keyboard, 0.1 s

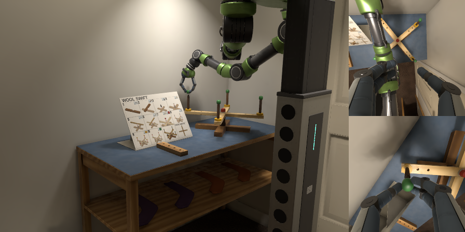R 93 296 2149, 0 100 0, 99 0 -11, 16, tips 0 -17 145, 12 17 146, -12 14 146. L 394 -53 2009, 5 98 21, 86 -15 49, 43, tips 0 31 145, 12 -30 147, -12 -30 147. Base. Camera 1351, 0 21 98, 100 0 0

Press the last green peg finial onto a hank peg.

R> f2 x15 L> x1
